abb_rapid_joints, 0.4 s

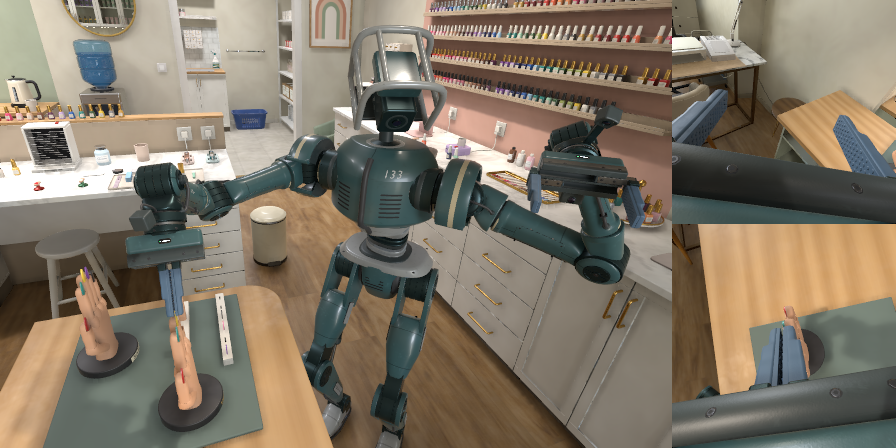R joints 82 20 -47 65 -109 86 -12, 653 -103 249, 40 43 -81, 74 -68 0, 1. L joints 18 74 46 131 -110 88 30, 376 423 444, 97 11 -23, 10 -99 -2, 110. Torso joints 384. Base. Camera 957 333 652, -79 -40 -46, -47 88 3
T_ROB_R: MoveAbsJ [81.6,20.5,-47.1,64.9,-109.1,86.1,-11.7], vmax, fine, tool0;
T_ROB_R: g_MoveTo 1.4;
T_ROB_L: MoveAbsJ [17.6,74.4,46.2,131.4,-110.4,88.1,30.0], vmax, fine, tool0;
T_ROB_L: g_MoveTo 110.0;
Set_torso [383.7];
Set_base [0.0,0.0,0.0];

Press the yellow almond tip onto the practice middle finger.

T_ROB_R: MoveAbsJ [80.3,20.6,-47.6,65.0,-109.4,85.4,-11.9], vmax, fine, tool0;
T_ROB_R: g_MoveTo 0.3;
T_ROB_L: MoveAbsJ [17.5,74.7,45.8,131.2,-110.6,87.7,30.2], vmax, fine, tool0;
Set_base [0.1,0.0,0.0];
